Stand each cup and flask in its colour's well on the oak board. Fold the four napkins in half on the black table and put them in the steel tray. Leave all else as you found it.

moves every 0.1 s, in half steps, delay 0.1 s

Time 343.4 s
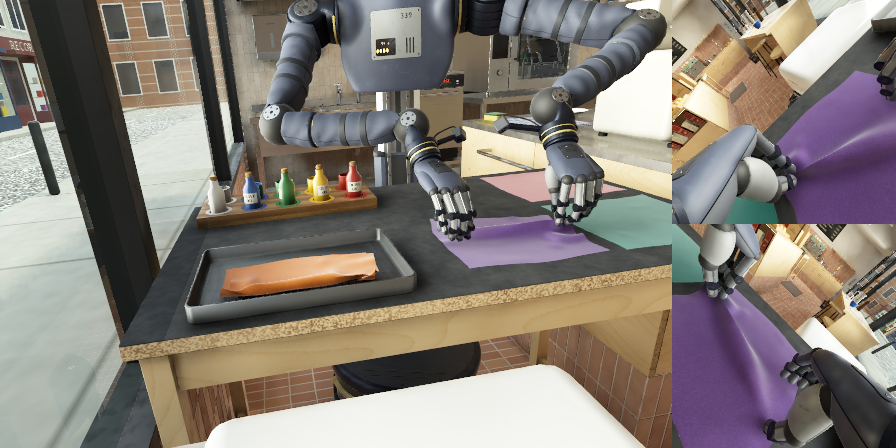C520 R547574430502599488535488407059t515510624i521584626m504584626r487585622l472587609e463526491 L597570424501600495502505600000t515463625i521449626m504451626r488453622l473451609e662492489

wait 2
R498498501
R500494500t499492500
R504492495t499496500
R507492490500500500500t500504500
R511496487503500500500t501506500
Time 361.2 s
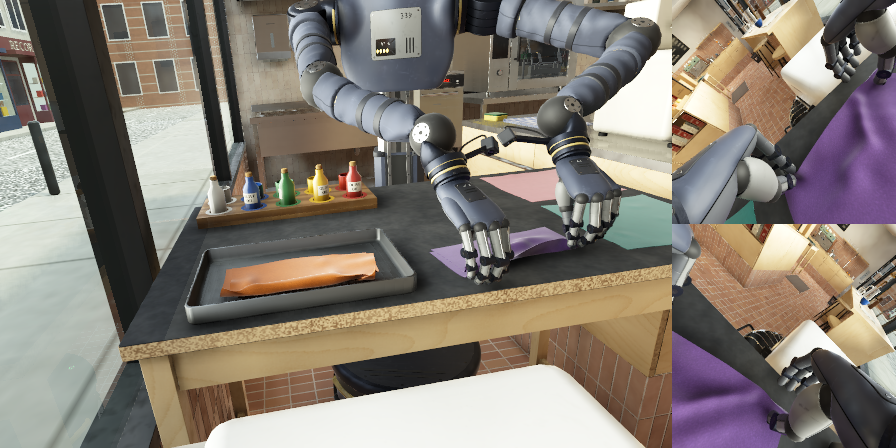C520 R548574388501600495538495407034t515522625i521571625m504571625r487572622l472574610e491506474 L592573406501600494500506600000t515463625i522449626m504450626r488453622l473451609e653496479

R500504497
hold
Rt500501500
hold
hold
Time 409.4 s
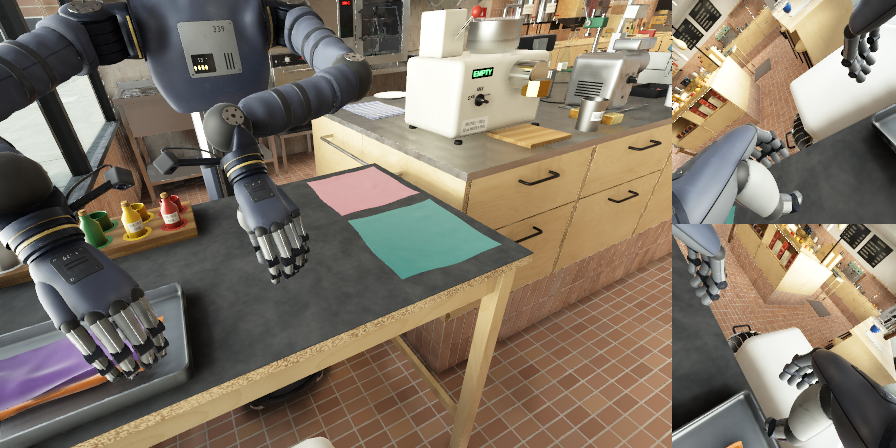C531 R445578321504600497586495449052t515513625i521580626m504581625r487581622l473583609e356519378 L477577358503600497439505579047t515484624i521422625m504422626r487422622l472419610e509522444

B499500551
B499500539
R496500499 L496498499 B500500525
B500500511
R495502498 L495500498
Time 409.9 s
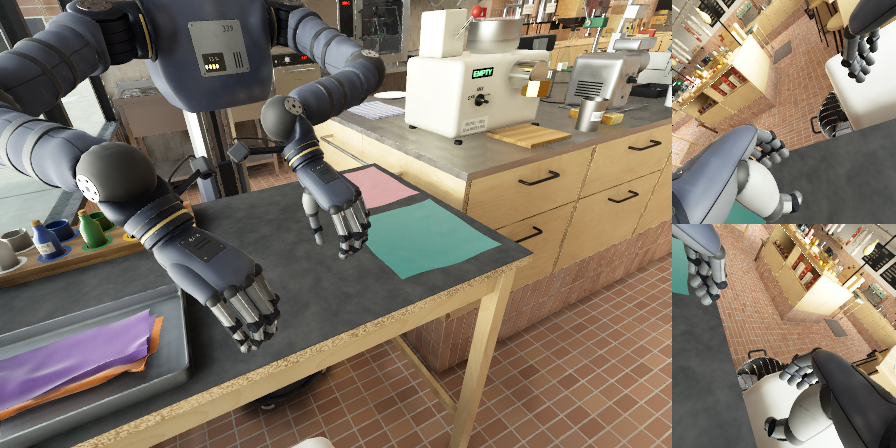C531 R467578327504600497592495461052t515513625i521580626m504581625r487581622l473583609e372519372 L495577368504600497430505571047t515484624i521422625m504422626r487422622l472419610e515522457

hold
R498498501
hold
hold
hold
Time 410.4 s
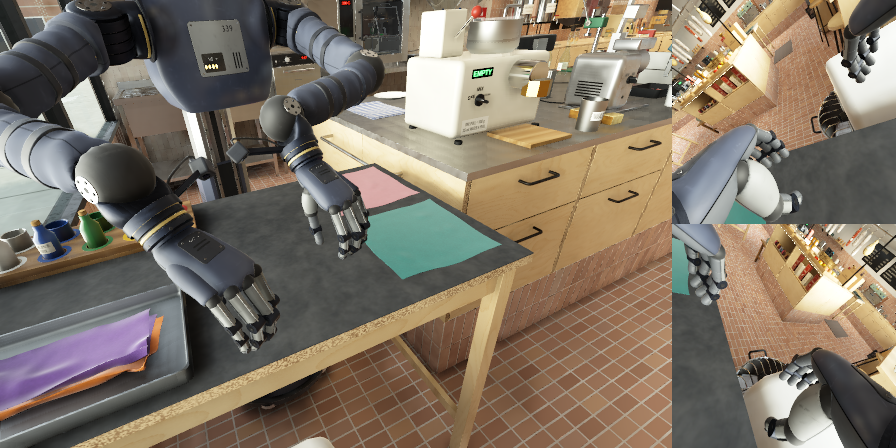C531 R467578327504600497592495460052t515513625i521580626m504581625r487581622l473583609e371519372 L494577367504600497430505571047t515484624i521422625m504422626r487422622l472419610e515522457

hold
R505500507500502500500 L506500506500502500500
R510500518500504500500 L515500512500504500500
R519500529500504500500 L524500519500506500500
R526500538500506500500 L533500527500506500500t500501500i500499500r500499500
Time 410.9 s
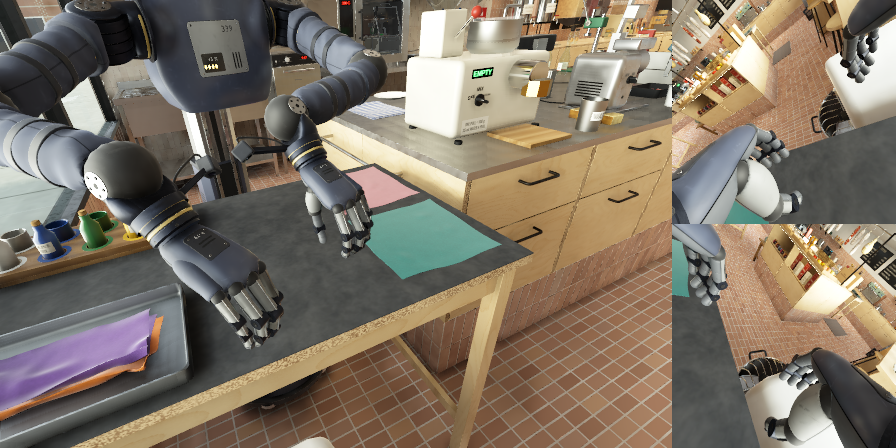C531 R469578330505600497591495458052t515513625i521580626m504581625r487581622l473583609e372519372 L497577370504600497432505573047t515484624i521422625m504422626r487422622l472419610e518522460

R533500546500510500500 L540500535500508500500
R538500554500512500500 L548500540498512501500
R543500563497512499500 L556500546498514501500e557492559
R546500571497514499500 L562502550500514500500l500499500e556486563
R547500573500516500500 L565500551499514498500
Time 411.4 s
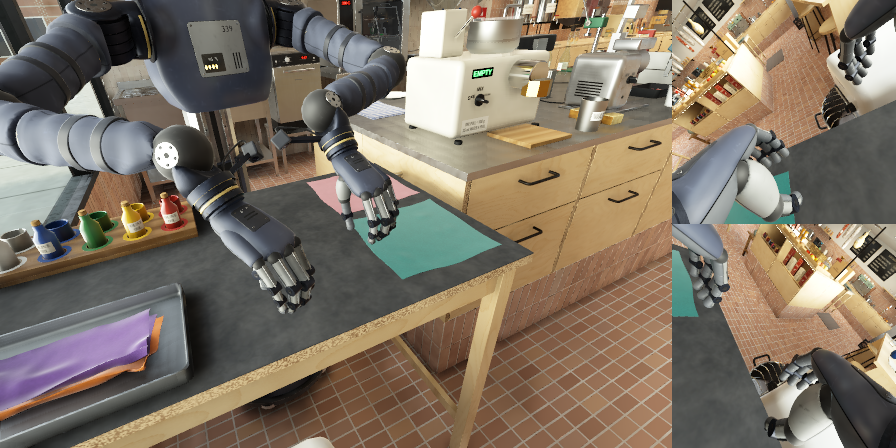C531 R479578346505600496585494449052t515513625i521580626m504581625r487581622l473583609e377522373 L511578381504600496440506580048t514485624i521421625m504422626r487421622l472419610e532521475

R548500570500516500500 L565500553499514498500
R548500570500514500500 L563502552500516500500
R549500572500514500500e553516511 L563502552500516500500t501501500i500499500m500499499r501499500
R549500572500514500500e558514514 L565500551500514500500
R549500572498514501500e561516517 L565500551500514500500m500499500
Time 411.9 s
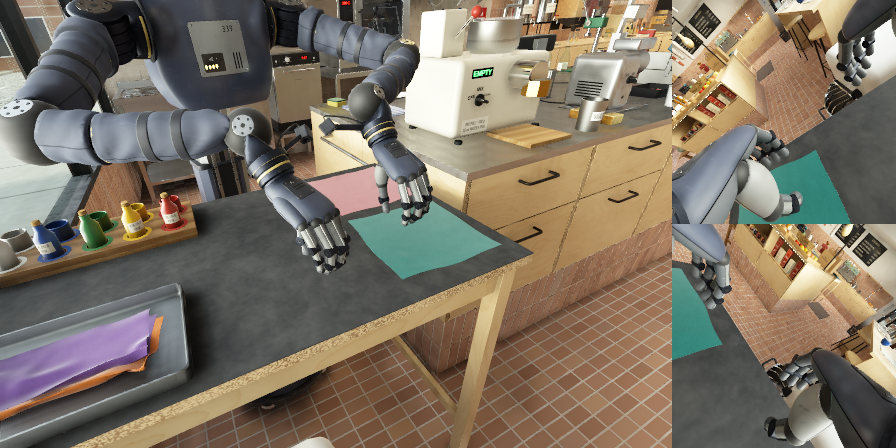C531 R493578366505600495577493437052t515513625i521580626m504581625r487581622l473583609e391527376 L529578396504600495452507588049t515485624i521421625m504421625r488420622l472418610e543518495

R547502573498514501500e565518522 L565502551500514500500
R549500572499514498500e566518525 L565502553500514500500t500501500l500499500
R548500570499514498500e568516531 L564500554497516499500
R548502570498514501500e570514535 L563500552497516499500
R548502570498514501500e571512539 L564500550500514500500
